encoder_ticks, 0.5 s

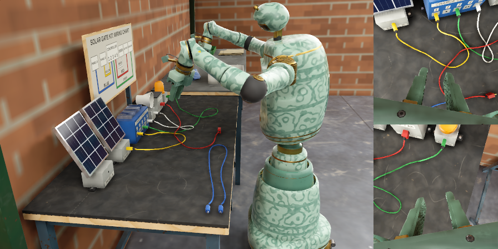R joints 101 71 -69 107 127 -107 43, 515 -351 1081, 35 18 -92, 46 -89 0, 34. L joints 99 71 -66 106 127 -108 42, 515 356 1081, 36 -18 -92, -46 -89 0, 28. Torso joints 273. Base. Camera 238 1632 1465, 17 -92 -36, -99 -16 -4
3203,2855,1266,3265,3497,829,2540,34,3177,2859,1295,3259,3495,824,2531,28,273,0,0,2048

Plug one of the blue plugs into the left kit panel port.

3202,2855,1266,3265,3497,829,2540,34,3120,3053,1277,3353,3387,893,2721,28,273,0,0,2048
